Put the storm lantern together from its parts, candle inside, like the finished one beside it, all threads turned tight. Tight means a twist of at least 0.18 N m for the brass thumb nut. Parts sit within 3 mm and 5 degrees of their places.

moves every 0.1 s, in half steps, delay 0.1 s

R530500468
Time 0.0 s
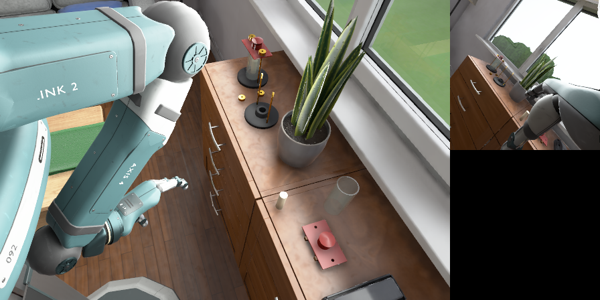C553 R475654323529590533566456561096t515488623i521606624m504606625e491560325

R530502468502498500500 B500500503
B500500509
B500500519
R529500470 B500500530
B500500540
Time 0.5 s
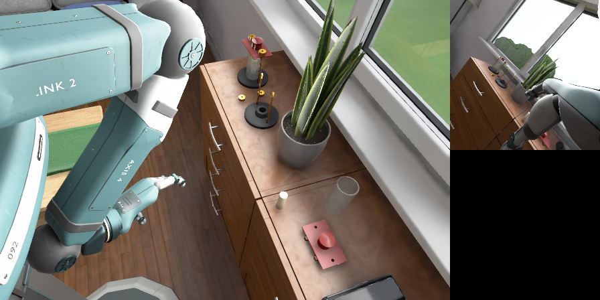C553 R473654325528590534564456563096t515488623i521606624m504606625e490560327

B500500548
B500500556
B500500563
B500500569
R534502475 B500500575
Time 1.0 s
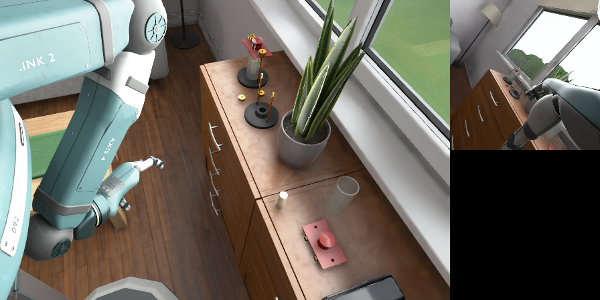C553 R460654334521590539550456574096t515488623i521606624m504606625e477560339

B500500579
B500500582
B500500584
B500500585
B500500585
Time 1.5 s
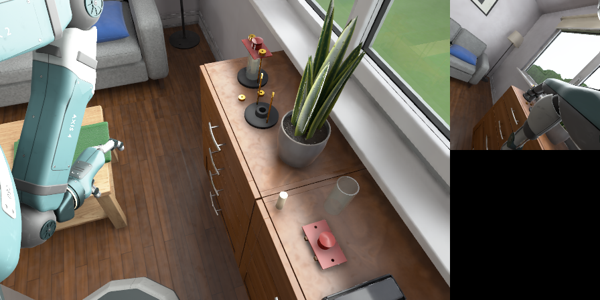C553 R438654344509590544527456586096t515488623i521606624m504606625e453560353

B500500584
B500500580
B500500577
B500500571
B500500566
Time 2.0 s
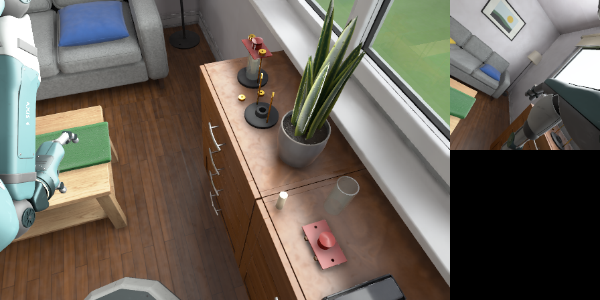C553 R414654346496590544501456590096t515488623i521606624m504606625e425560359

B500500558
B500500551
B499500546
B499500536
B499500524
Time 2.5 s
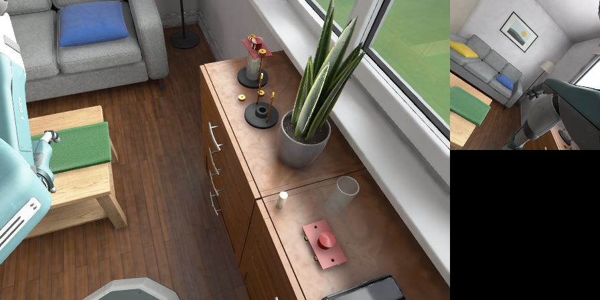C553 R407654346485590542484456588096t515488623i521606624m504606625e406561359

B499500513
R479508503 B503500504
B514500499
B528500498
R492502492500500500500 B542500498
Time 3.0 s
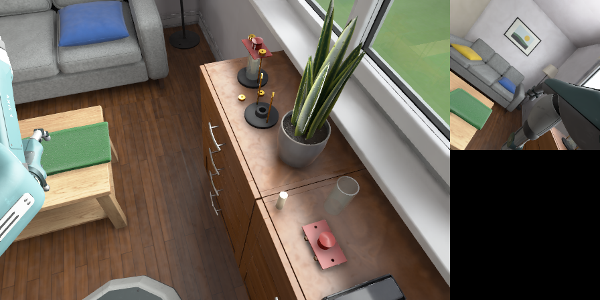C553 R403654348485589543480455587096t515488623i521606624m504606625e402560360

B553500498
B558500499
R489502493 B557500500
B550500500
B539500500
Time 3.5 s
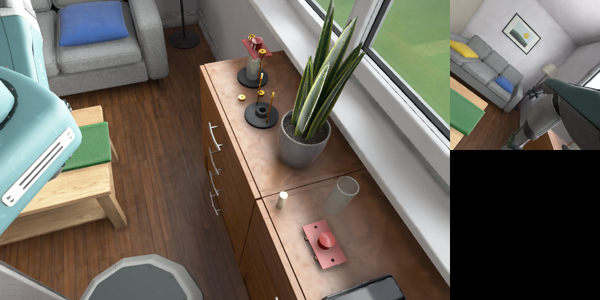C553 R408654373487590542480456587096t515488623i521606624m504606625e411559384

B524500499
hold
hold
hold
hold
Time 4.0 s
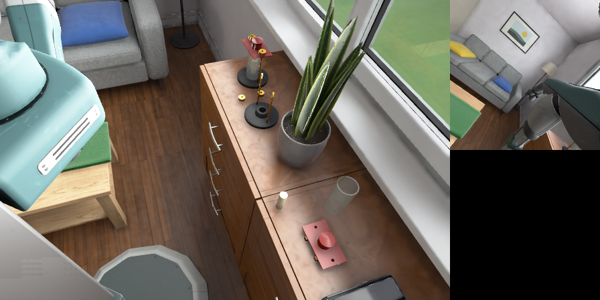C553 R413653380485589542481456588096t515488623i521606624m504606625e415560395

R507504504
hold
hold
hold
hold
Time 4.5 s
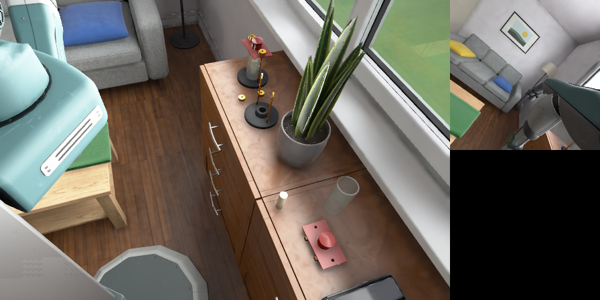C553 R413654381486589542480456587096t515488623i521606624m504606625e415560395

hold
R528500502
R542504505
R552514507e499488504
R545526508e501498504
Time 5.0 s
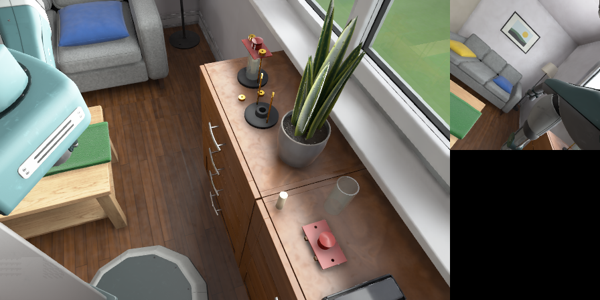C553 R410654380486590542481456588096t515488623i521606624m504606625e415560394

R537534508e501506504
R533544507e499514504
R532548505e501520504
R534546504e499520504
R540540505e501516504
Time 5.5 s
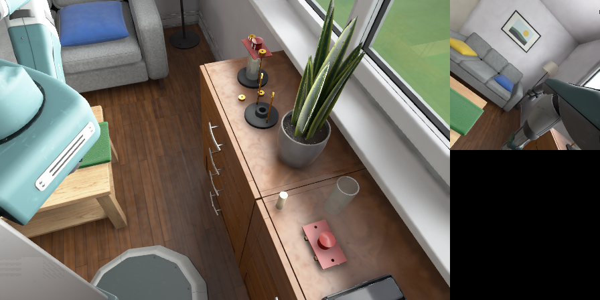C553 R410664380486590542481456587096t515488623i521606624m504606625e415569394

R543540508e501514506
R541542507e501516506
R538548506e499520506
R537546508e501518504
R539538509e501512504
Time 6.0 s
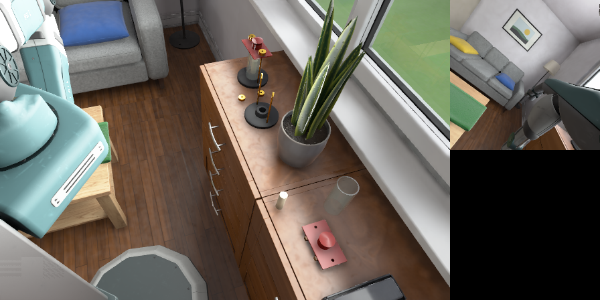C553 R410675380486590542481456588096t515488623i521606624m504606625e415580394

R539536507e501512506
R539542507e501518506
R537550508e501524504
R537548508e501522504
R538544506e501520504
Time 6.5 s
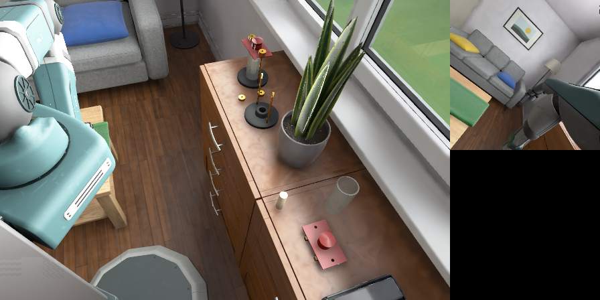C553 R410686380486589543481456587096t515488623i521606624m504606625e415591394

R538544506e501518504
R538538506e501514504
R535538508e501512506
R535544508e501518506
R535548508e501524504
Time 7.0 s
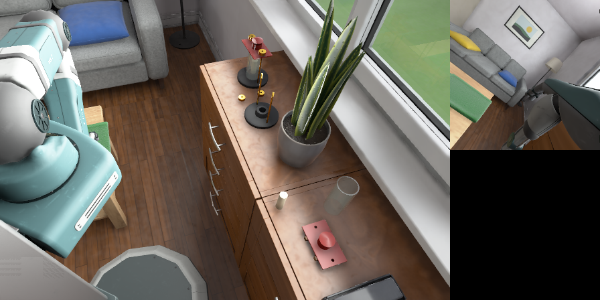C553 R410696380486590542481456588096t515488623i521606624m504606625e415601394

R536548506e501524504
R536544506e501520504
R536538506e503514507
R535528508e501506506
R533516507
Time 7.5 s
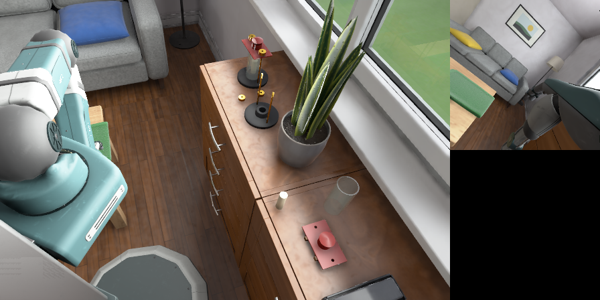C553 R411707380486590542481456588096t515488623i521606624m504606625e415612394

hold
R534504505
hold
hold
hold
R551496520500506500500t500509501i500491501m500491500
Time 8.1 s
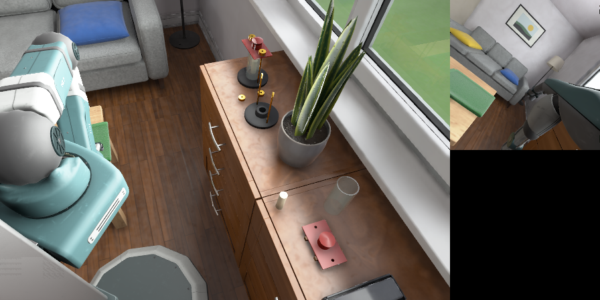C553 R411708380486589542481456587096t515488623i521606624m504606625e415614394

R570486536498516500500t500512501i500488501m500488500
R591476549496524499500t500513501i500486501m500488500
R609472555496530499500t500512500i500489500m500488500
R625466557496534499500t500512500i500489500m500488500
R636464553494534499500t500512500i500490500m500488500
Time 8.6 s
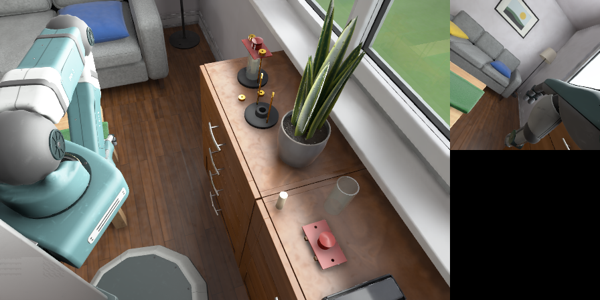C553 R421704388494590542495458590074t515502624i521590626m504592625e428603398

R641462548494534501500t500512500i500489500m500488500
R622468533496526501500t500511500i500488500m500488500
R586484511t500510500i500488500m500488500
Rt500509500i500494500m500495500
R543502491t500502500i500495500m500495500
